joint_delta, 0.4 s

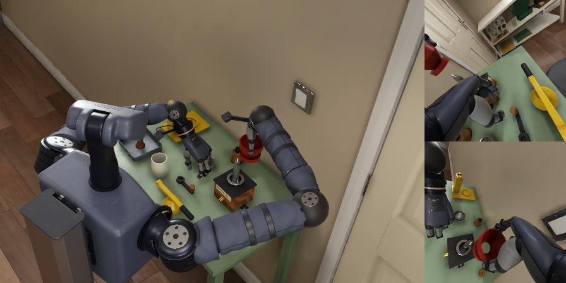R joints 105 41 -92 101 85 -63 32, 571 -96 285, 0 1 -100, 84 54 0, 72, tips 15 4 124, 24 91 126, 7 91 126, -10 43 56, -22 42 51. L joints 60 36 -60 100 89 -73 -37, 484 59 116, 0 -1 -100, 4 100 -1, 35, tips 15 -22 124, 23 -72 126, 6 -71 125, -10 -40 66, -22 -39 60. Torso joints 676. Base. Camera -521 -722 1449, 59 42 -68, 62 -78 5

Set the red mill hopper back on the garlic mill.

R493461494530449497600485t501527497i498486500m500486499r500499500l500500500 L467491486455519492371500t500501500i500499499m500500500r500500500l500500500 B500500500
